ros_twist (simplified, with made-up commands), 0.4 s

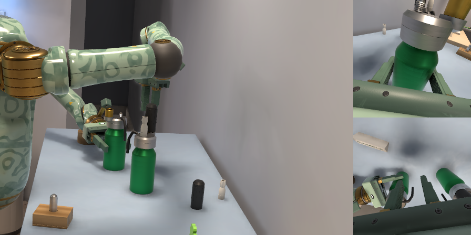R 511 -78 1054, -2 0 -100, 2 -100 0, 36. L 440 -25 930, -4 -98 -18, -100 4 0, 66. Base. Camera -435 -1422 1457, 60 76 -25, 80 -60 9

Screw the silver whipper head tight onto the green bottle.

right_twist: {linear: {x: 0.116, y: -0.184, z: -0.090}, angular: {x: -0.04, y: 0.05, z: 1.84}}
right_gripper: {position: 0.036}
left_twist: {linear: {x: -0.004, y: 0.004, z: 0.000}, angular: {x: 0.01, y: -0.01, z: -0.66}}
left_gripper: {position: 0.055}
cmd_vel: {linear: {x: 0.000, y: 0.000}, angular: {z: 0.000}}
